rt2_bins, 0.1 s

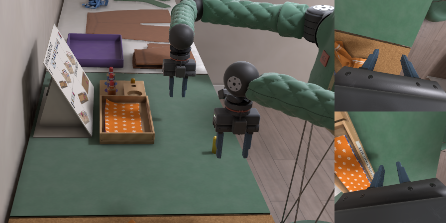R 658 -122 110, 0 0 -100, -99 12 0, 32. L 649 430 181, 0 0 -100, -99 11 0, 59. Camera 1134 1622 891, -22 -88 -43, -97 22 6

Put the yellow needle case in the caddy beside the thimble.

0 123 142 129 128 128 128 173 128 128 128 128 128 128 118
